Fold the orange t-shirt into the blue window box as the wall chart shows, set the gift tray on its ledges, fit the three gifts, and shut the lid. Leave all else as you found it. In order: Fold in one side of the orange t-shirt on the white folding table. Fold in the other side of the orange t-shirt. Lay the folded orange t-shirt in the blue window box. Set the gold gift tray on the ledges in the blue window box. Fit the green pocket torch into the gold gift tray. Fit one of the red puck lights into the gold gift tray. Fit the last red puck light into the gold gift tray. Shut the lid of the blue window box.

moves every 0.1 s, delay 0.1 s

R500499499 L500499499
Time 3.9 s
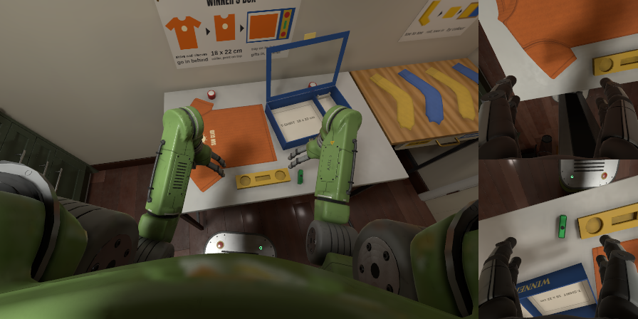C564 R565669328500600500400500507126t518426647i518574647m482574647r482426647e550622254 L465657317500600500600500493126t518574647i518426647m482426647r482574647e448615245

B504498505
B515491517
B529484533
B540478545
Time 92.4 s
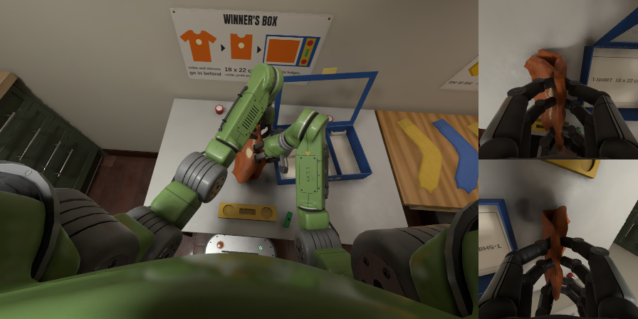C564 R517659329461591513408463486003t519490644i518510645m482510645r482491644e546636252 L515659355500600500600500508002t518509644i518491644m482490644r482510644e475610290

B509443499
B509443500
B508446500
B507450500
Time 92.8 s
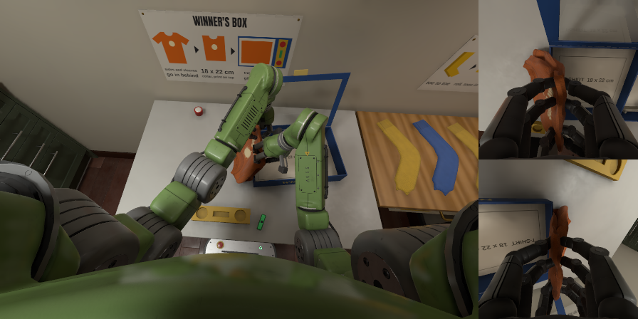C564 R517659329461591513408463486003t519490644i518510645m482510645r482491644e549636252 L515659355500600500600500508002t518509644i518491644m482490644r482510644e477610290

B507457500
B506465500
B504475500
B502485500
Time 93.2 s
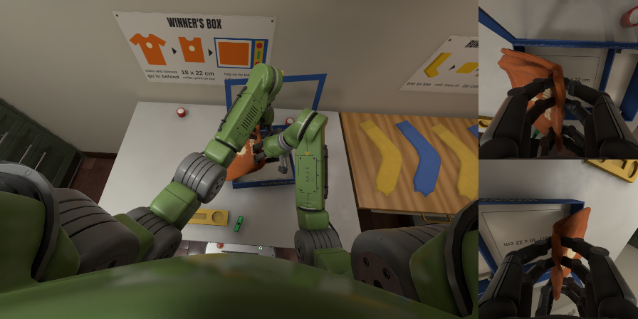C564 R516659329461591513408463486003t519490644i518510645m482510645r482491644e545636252 L514659355499600500600501508002t518509644i518491644m482490644r482510644e473610290

hold
hold
hold
hold
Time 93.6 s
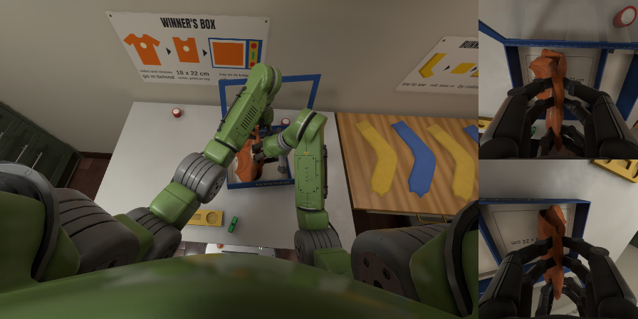C564 R516659329461591513408463486003t519490644i518510645m482510645r482491644e546636252 L514659355500600500600500508002t518509644i518491644m482490644r482510644e474610290

hold
hold
hold
hold
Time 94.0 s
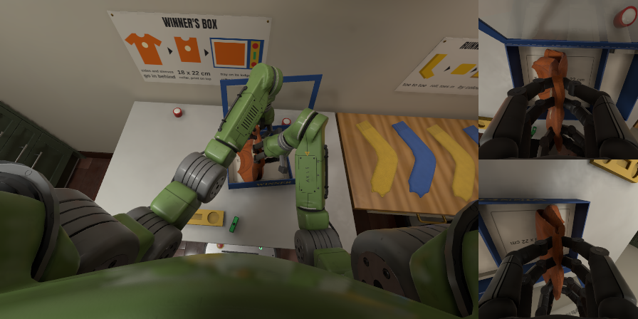C564 R517659329461591513408463486003t519490644i518510645m482510645r482491644e546636252 L515659355500600500600500508002t518509644i518491644m482490644r482510644e474610290

hold
hold
hold
hold
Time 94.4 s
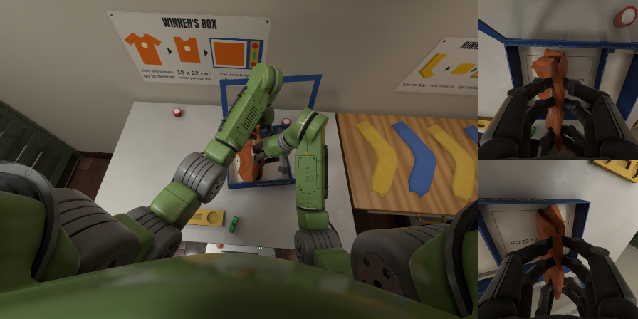C564 R517659329461591513408463486003t519490644i518510645m482510645r482491644e547636252 L515659355500600500600500508002t518509644i518491644m482490644r482510644e475610290

hold
hold
R499499499e500505504 L499498499
R498495498e499504505 L497495499
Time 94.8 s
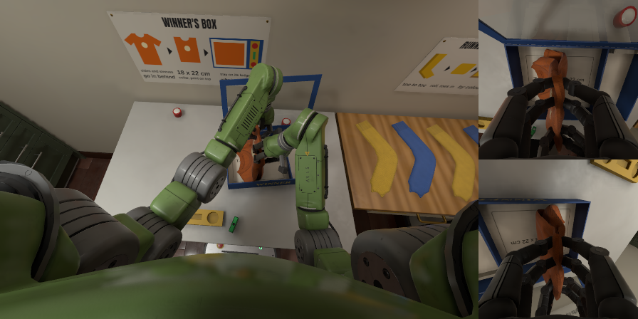C564 R517659329461591513408463486003t519490644i518510645m482510645r482491644e546637253 L515659355500600500600500508002t518509644i518491644m482490644r482510644e474610290

R496492498e499498504 L496492499e500500501
R495490499 L495490499
R494491498501500499500 L494491499
R494491498 L493491499
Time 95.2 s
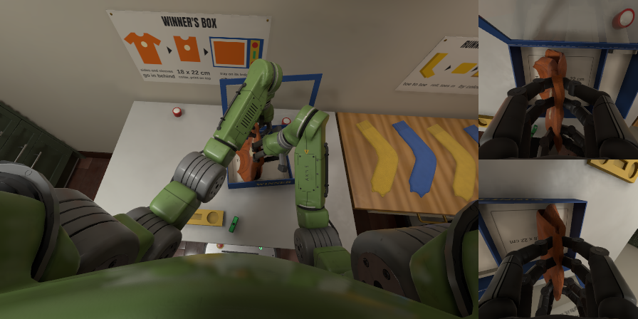C564 R515655329461591514408463486003t519490644i518510645m482510645r482491644e546635254 L513655355500600500600500508002t518509644i518491644m482490644r482510644e474609290

R493491498 L493491499
R492492499 L493492498
R492492499501500500500 L492492498
R491492498 L491492498
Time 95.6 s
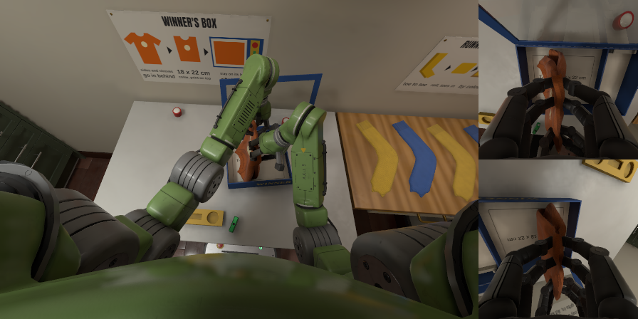C564 R512652329462591514408464486003t519490644i518510645m482510645r482491644e545634255 L510652355500600500600500508002t518509644i518491644m482490644r482510644e472607289

R490492498501500499500 L490492498
R488492498 L488492499
R486492498 L486492499
R486493499501500500500 L486492498
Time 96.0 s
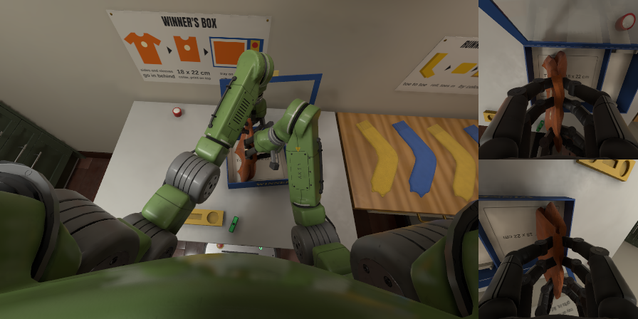C564 R508648328463592515407465486003t519490644i518510645m482510645r482491644e544633256 L506648354500600500600500508002t518509644i518491644m482490644r482510644e470606288

R486493498 L486494498
R486495498501500500500 L486495498
R486496498 L486496498
R487498498 L487498498
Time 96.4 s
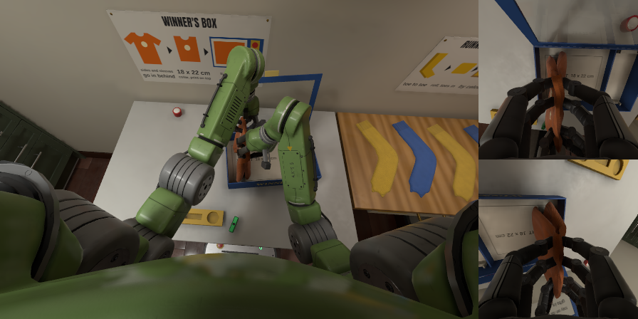C564 R502646328464592517407466485003t519490644i518510645m482510645r482491644e542633258 L500646354500600500600500508002t518509644i518491644m482490644r482510644e467605287

R488499498 L487499498
R488499498 L488499498
R487499498 L488500498
R488499498 L488499498
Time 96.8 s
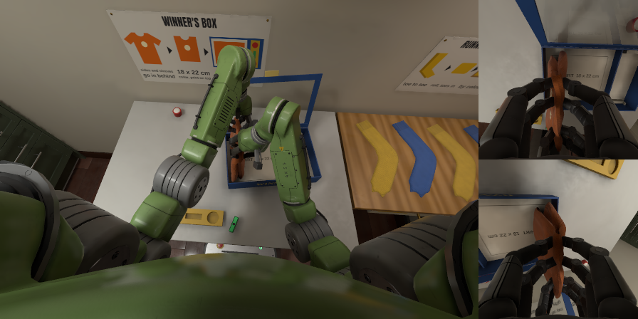C564 R496646328464592517407466485003t519490644i518510645m482510645r482491644e541634259 L494646354500600500600500508002t518509644i518491644m482490644r482510644e464605285

R488499498 L488499498
R489500498 L488500498
R490500497 L489500498
R493499498 L494499498
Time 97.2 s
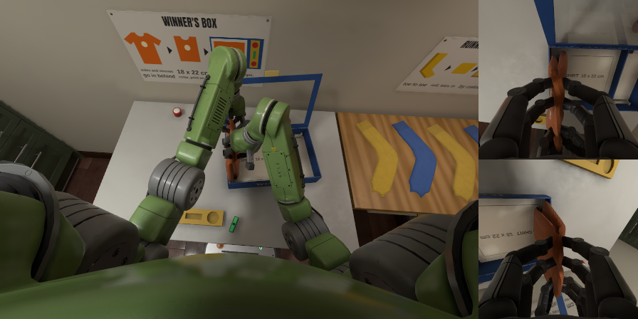C564 R491646327464592516407466485003t519490644i518510645m482510645r482491644e539634260 L489646353500600500600500508002t518509644i518491644m482490644r482510644e462605284

L498499498
hold
hold
hold
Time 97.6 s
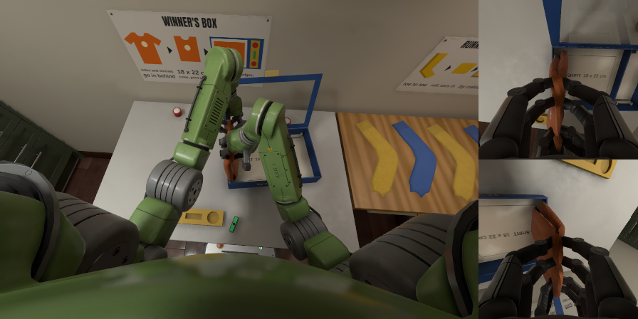C564 R490646327464592517407466485003t519490644i518510645m482510645r482491644e539634260 L488646353500600500600500508002t518509644i518491644m482490644r482510644e462605284

hold
hold
hold
hold
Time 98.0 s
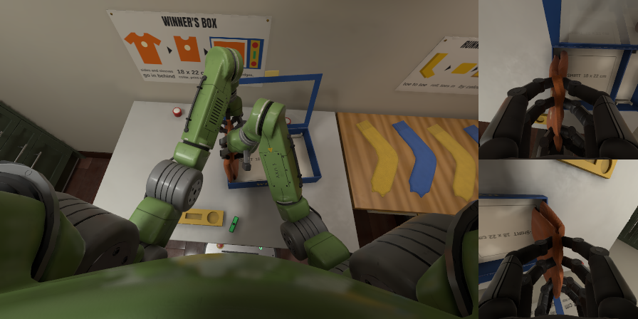C564 R490646327464592517407466485003t519490644i518510645m482510645r482491644e539634260 L488646353500600500600500508002t518509644i518491644m482490644r482510644e462605284

hold
R501499496500500499500 L501499496500500501500
R502499493 L501499493
R502499492501500499500 L502499492500500501500
R502499492 L502500492500500501500
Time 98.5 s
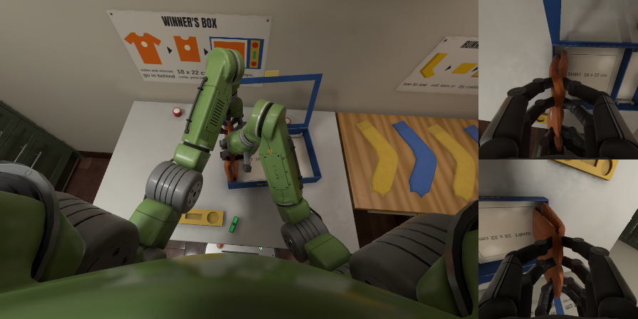C564 R491646325465592517407467486003t519490644i518510645m482510645r482491644e539634258 L488646351499600500600501508002t518509644i518491644m482490644r482510644e462605282

R501499492500500499500 L502500492500500502500
R501500492 L502499492
R501500493 L502499493499499501500
R501499493 L502499493499499501500
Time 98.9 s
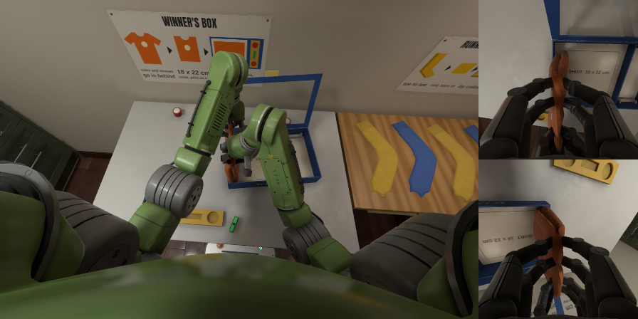C564 R491646322466592517406468486003t519490644i518510645m482510645r482491644e540634256 L489646348497600500600503508002t518509644i518491644m482490644r482509644e462605280

R502500493 L501499493500500502500
R502500493 L501500493
R501500493 L502501493500500501500
R501500493 L502500493500500501500
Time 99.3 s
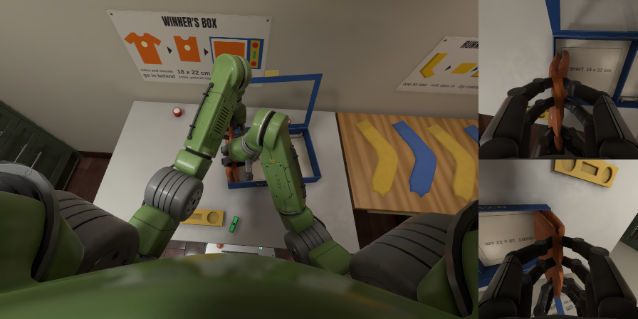C564 R492646320466592517406468486003t519490644i518510645m482510645r482491644e541634254 L490646346495600500600505508002t518509644i518491644m482490644r482509644e462605278

R501501494 L501500493500500502500
R501500494 L501500494
R501500496 L501500496
hold
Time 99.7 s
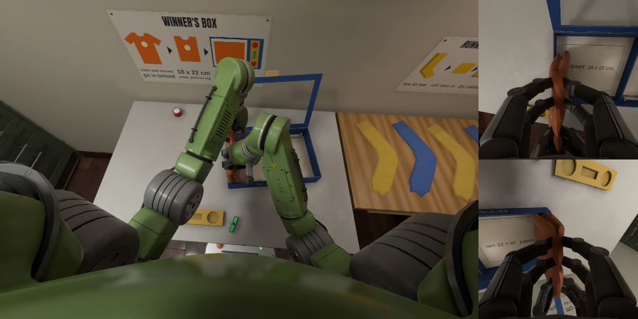C564 R492646318466592517406468486003t519490644i518510645m482510645r482491644e542635252 L490646344493600500599507508002t518509644i518491644m482490644r482509644e463605277

hold
hold
hold
hold
hold
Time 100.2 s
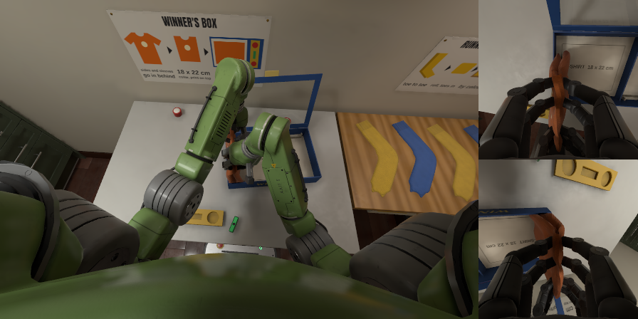C564 R492646318466592517406468486003t519490644i518510645m482510645r482491644e542635252 L490646344493600499599507508002t518509644i518491644m482490644r482509644e463605277

hold
R502501500 L502502500
R503504500 L503504500
R504505500 L504504501
R504505500 L504504501500500501500
